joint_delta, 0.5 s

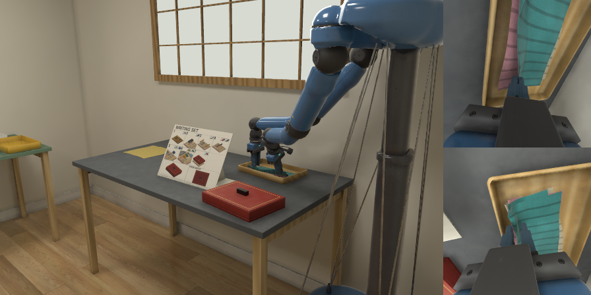R joints 3 33 51 0 -84 7, 618 -242 55, 0 0 -100, -17 -99 0, 18. L joints -41 33 47 21 -68 27, 465 -224 48, -6 -39 -92, -14 -91 40, 2. Torso joints 770. Base. Camera -344 1499 654, 55 -80 -25, -83 -56 -2

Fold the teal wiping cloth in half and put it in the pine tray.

R499507468500525506500 L500500500500500500498 B500500500
